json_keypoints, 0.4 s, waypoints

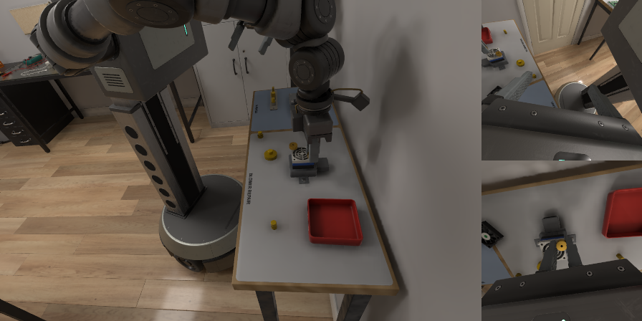R 598 -169 66, 0 0 -100, 43 -90 0, 18. L 344 71 217, -22 -76 -61, -96 29 -2, 110. Base. Camera 693 -612 461, -41 63 -66, 89 43 -15
{"right": {"points": [597.6, -168.9, 186.4, 589.4, -151.4, 66.5, 605.9, -186.1, 66.4]}, "left": {"points": [370.5, 162.4, 290.6, 282.0, 90.3, 215.9, 406.2, 52.2, 218.6]}, "base": [0.0, 0.0, 0.000]}

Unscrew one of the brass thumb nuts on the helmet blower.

{"right": {"points": [597.0, -169.3, 189.2, 587.0, -167.2, 69.2, 607.0, -171.1, 69.2]}, "left": {"points": [369.5, 162.5, 290.8, 281.0, 90.3, 216.1, 405.3, 52.2, 218.8]}, "base": [0.2, 0.0, 0.000]}
